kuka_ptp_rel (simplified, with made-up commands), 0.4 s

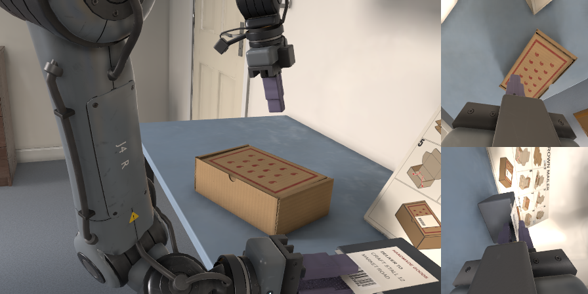R joints -20 2 -37 39 65 50 -41, 235 -201 75, 100 1 -7, 7 0 100, 20. L joints 18 45 -62 117 -61 -65 83, 305 170 193, 26 0 -97, -68 -71 -18, 0. Torso joints 668. Base. Camera -43 -557 382, 29 90 -33, 96 -29 5

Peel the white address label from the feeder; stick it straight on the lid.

R: PTP_REL {A1 0.02, A2 -0.05, A3 0.02, A4 -0.03, A5 -0.01, A6 0.03, A7 -0.02}
R: GRIP(0.0)
L: PTP_REL {A1 0.01, A2 0.05, A3 0.02, A4 0.02, A5 -0.01, A6 0.03, A7 0.00}
